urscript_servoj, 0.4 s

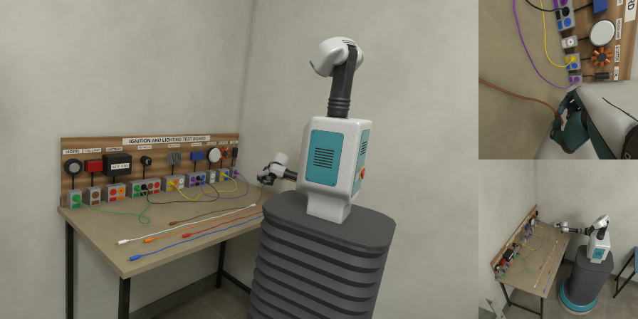R joints -2 43 104 4 -66 5, 438 -532 66, -4 -59 -81, 100 -2 -3, 2, tips 18 34 106, 19 58 108, 7 44 63, -10 43 56, -22 41 51. Torso joints 339. Base. Camera -226 955 555, 49 -84 -22, -85 -52 12
servoj([-0.0309, 0.7520, 1.8227, 0.0693, -1.1540, 0.0809])
rq_move(250)
set_thumb([0.018, 0.034, 0.106])
set_index([0.019, 0.058, 0.108])
set_middle([0.007, 0.044, 0.063])
set_ring([-0.010, 0.043, 0.056])
set_little([-0.022, 0.041, 0.051])
set_torso([0.339])
set_base([0.000, 0.000, 0.0000])

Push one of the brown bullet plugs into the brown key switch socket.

servoj([-0.0129, 0.7297, 1.8206, 0.0563, -1.1695, 0.0598])
rq_move(255)
set_thumb([0.018, 0.038, 0.105])
set_index([0.019, 0.054, 0.106])
set_little([-0.021, 0.041, 0.051])
set_base([0.022, 0.021, 0.0628])
